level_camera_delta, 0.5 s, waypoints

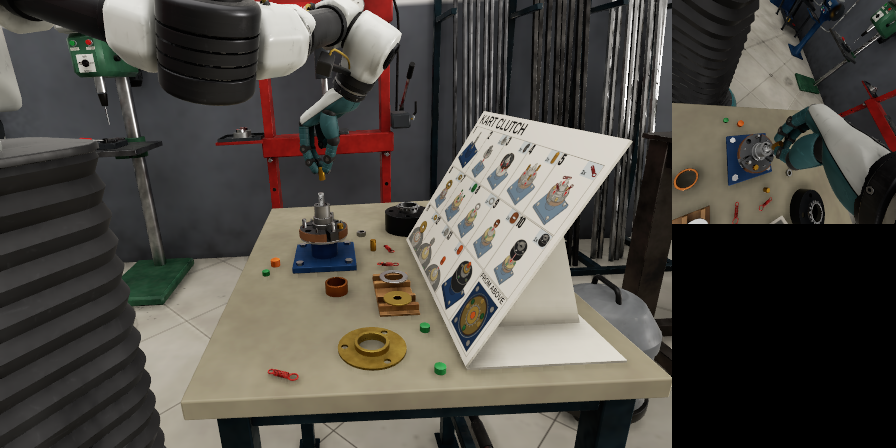R -32 144 751, 1 100 1, -81 0 59, 0, tips 16 39 124, 24 58 125, 6 51 125, -10 43 56, -22 42 51. Base. Camera 1185, -2 32 95, 100 5 0

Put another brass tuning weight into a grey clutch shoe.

R465565490499452501499t504509497i498490496m500500500r500499500l500500500 B500500500
